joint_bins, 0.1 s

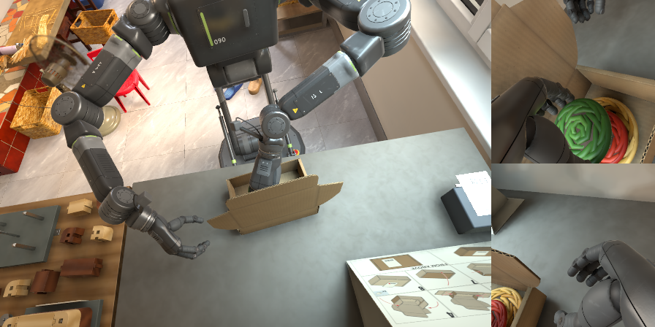R joints 74 53 -81 75 113 -42 24, 587 -229 123, -17 70 -69, 98 3 -21, 48, tips 15 15 124, 21 78 125, 4 79 125, -13 79 122, -27 81 109. L joints 98 18 -113 97 56 -46 65, 501 -36 103, 0 0 -100, -83 56 0, 90, tips 16 5 124, 21 -99 126, 4 -99 125, -13 -94 122, -27 -95 107. Torso joints 273. Base. Camera 798 -28 802, -49 -5 -87, 21 96 -17

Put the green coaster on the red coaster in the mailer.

128 128 128 128 128 128 128 128 128 128 128 128 128 128 128 128 128 128 128 128 128 128 128 124 127 126 126 123 130 130 198 128 128 128 128 128 128 128 128 128 128 128 128 128 128 128 128 128 128 128
